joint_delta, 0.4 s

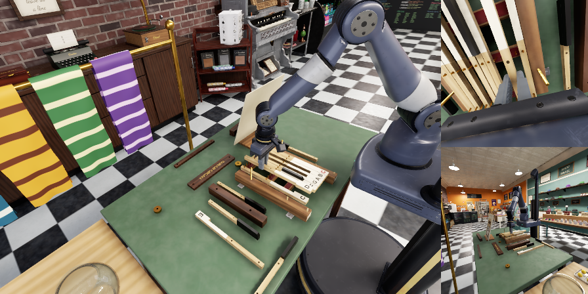R joints -36 51 86 0 42 -144, 441 277 92, 0 0 -100, 1 100 0, 12. Torso joints 575. Base. Camera 85 858 712, 56 -56 -61, -74 -67 -6

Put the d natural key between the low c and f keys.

R501504501500495499488 B500500500
